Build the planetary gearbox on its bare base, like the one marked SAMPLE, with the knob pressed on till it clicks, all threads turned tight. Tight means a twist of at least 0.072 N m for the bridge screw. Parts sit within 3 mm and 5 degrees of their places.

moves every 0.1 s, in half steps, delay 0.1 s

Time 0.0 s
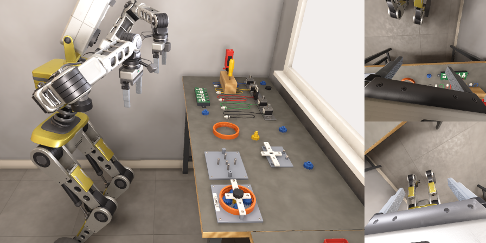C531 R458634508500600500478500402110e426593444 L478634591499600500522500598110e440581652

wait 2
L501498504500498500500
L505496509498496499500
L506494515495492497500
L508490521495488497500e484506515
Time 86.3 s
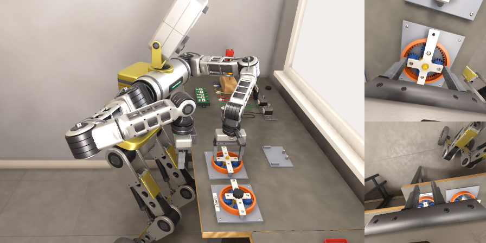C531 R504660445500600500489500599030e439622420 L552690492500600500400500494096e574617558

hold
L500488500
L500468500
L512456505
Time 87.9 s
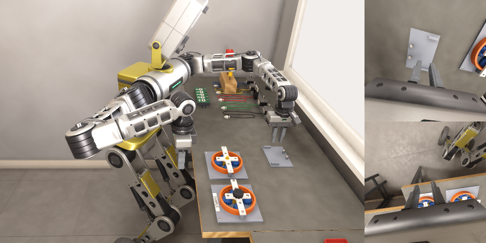C531 R504660445500600500489500599030e439622420 L609679513500600500400500493020e581618579

L551522519500500500500
L525520507
hold
L500502500
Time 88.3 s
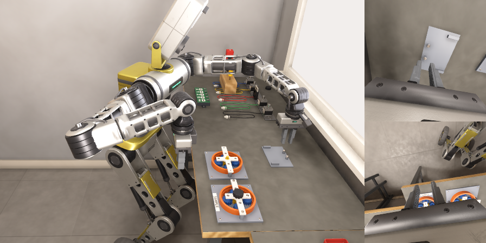C531 R504660445500600500489500599030e439622420 L617683516500600500400500493020e582621579

hold
hold
L499516498
L499532498
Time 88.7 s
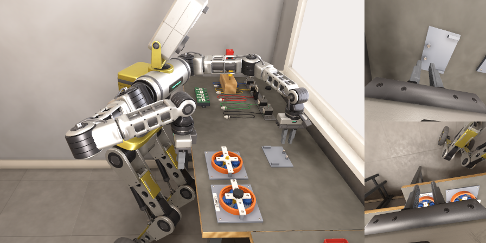C531 R504660445500600500489500599030e439622420 L616684516500600500400500493020e582621579

L500540500
L500538500
L500530500
L500520500
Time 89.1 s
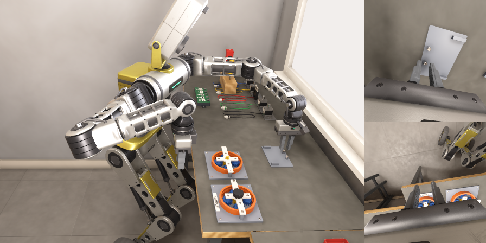C531 R504660445500600500489500599030e439622420 L616692516500600500400500493020e582625578

L500510500
hold
L500500500
L500500500500500500480
hold
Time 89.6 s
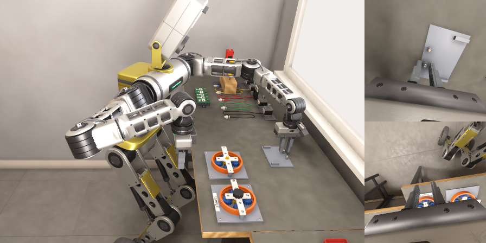C531 R504660445500600500489500599030e439622420 L616694516500600500400500493020e582626578

hold
hold
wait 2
L498482501
L494462500e499472504
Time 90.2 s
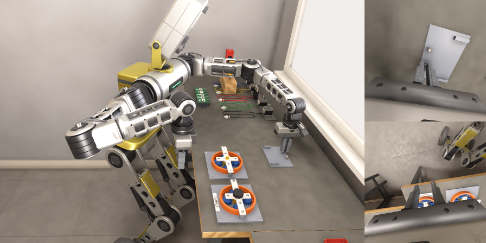C531 R504660445500600500489500599030e439622420 L616693516500600500400500493008e582625578

L470456496
L440462494
L417470495
L403478495
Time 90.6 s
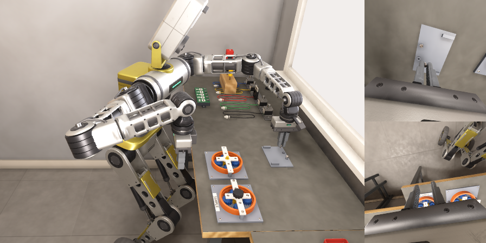C531 R504660445500600500489500599030e439622420 L607684515500600500400500492008e582618583

L398484492501498502500
L395488490
L396490492
L396492492
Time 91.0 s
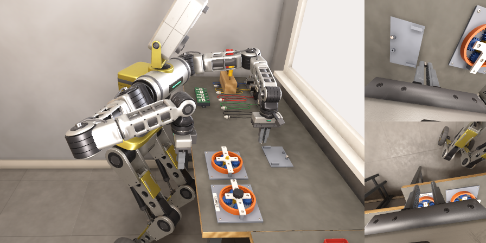C531 R504660445500600500489500599030e439622420 L584681513500600500400500492008e581614584

L395496490500498500500e493478483
L397498490
L405504494
L417510495
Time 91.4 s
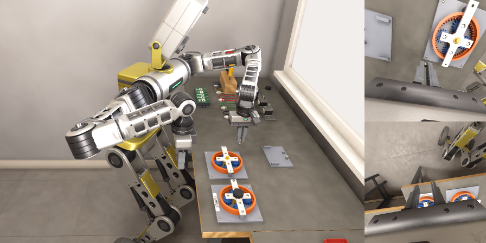C531 R504660445500600500489500599030e439622420 L561680511501600500400501491008e580610578

L445518495
L472522498
L491516498
hold
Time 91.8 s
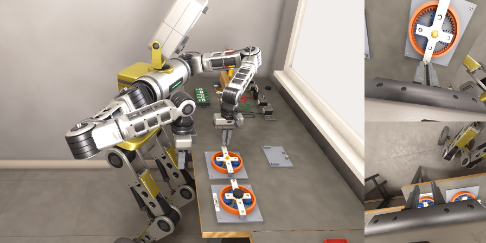C531 R504660445500600500489500599030e439622420 L551684511500600500400500491008e579612574

L500500500
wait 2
L500502500
L501506502
L501508502
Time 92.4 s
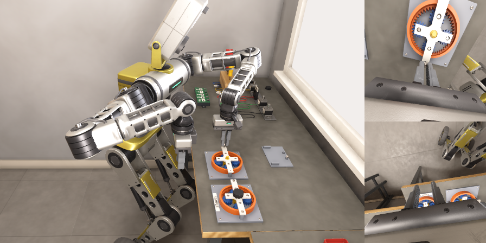C531 R504660445500600500489500599030e439622420 L551685511500600500400500491008e579612574

L500508500
L500508500
L500510500
L500500500
hold
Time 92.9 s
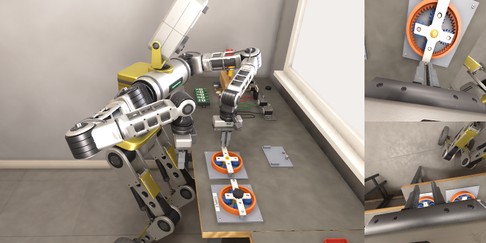C531 R504660445500600500489500599030e439622420 L551685511500600500400500491008e579612574

hold
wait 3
L500496500
L500494500
L500494500
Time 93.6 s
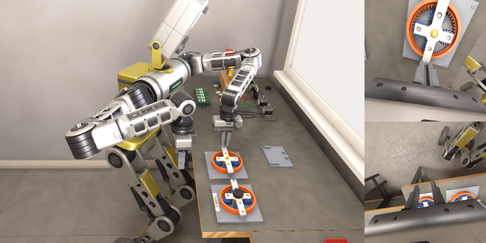C531 R504660445500600500489500599030e439622420 L551685511500600500400500491008e579612574

hold
hold
hold
L500502500
L500504500
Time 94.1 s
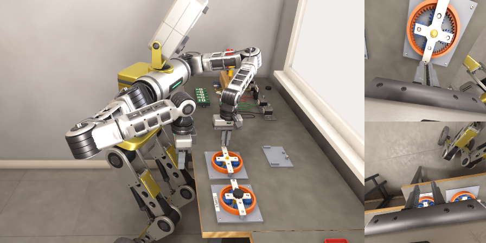C531 R504660445500600500489500599030e439622420 L551684511500600500400500491008e579612574

L500506500498500501500
L500508500
L500508500
L500510500
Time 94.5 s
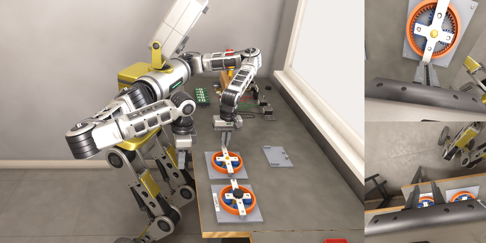C531 R504660445500600500489500599030e439622420 L551685511500600499400500491008e579612575

L500500500
hold
hold
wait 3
L500496500
